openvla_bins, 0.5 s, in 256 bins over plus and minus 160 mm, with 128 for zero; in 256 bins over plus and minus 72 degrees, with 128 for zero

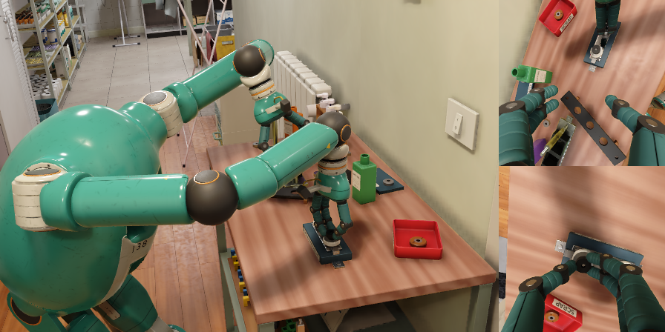R 178 140 1170, 6 91 42, -51 -33 79, 13, tips 0 -15 145, 12 14 146, -12 15 146. L 100 -35 1291, 43 87 23, -82 48 -30, 69, tips 0 44 146, 12 -43 146, -12 -43 147. Base. Camera 688, -6 -91 -42

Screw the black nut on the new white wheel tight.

127 128 128 134 217 169 1 128 132 126 128 126 127 128 126 127 128 128 128 128 128 128 141 128 128 128 128 128 128 128 128 128 128 128 128
